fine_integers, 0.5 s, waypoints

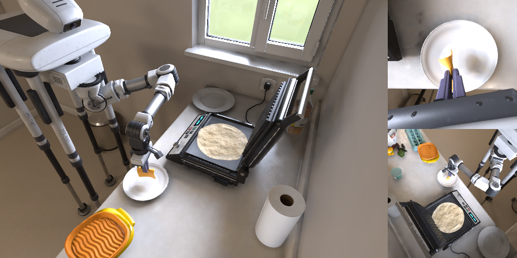R 606 -143 81, 0 0 -100, 24 -97 0, 5. Camera 1064 -603 880, -33 66 -68, 89 45 1
60591,-14275,8081,-31170,-3750,-76,479

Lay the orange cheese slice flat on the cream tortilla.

64057,-10639,16700,-31170,-3739,-91,620
